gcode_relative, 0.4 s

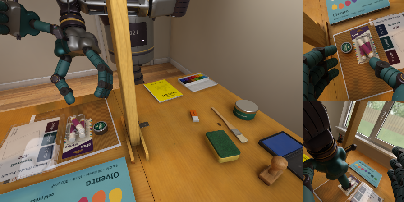R 529 -445 319, 85 53 -7, 52 -78 35, 202, tips 0 -119 232, 37 116 235, 0 116 235, -37 116 235. L 669 -344 114, 60 -4 -80, -26 -95 -14, 87, tips 0 59 232, 37 -56 235, 0 -56 235, -37 -57 235. Camera 1204 -286 413, -77 28 -58, 36 93 -2

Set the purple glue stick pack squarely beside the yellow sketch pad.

T1 G91 G1 X0.1 Y0.0 Z0.0
T2 G91 G1 X47.9 Y-46.6 Z-12.6 A-0.3 B1.0 C5.5 S87.7
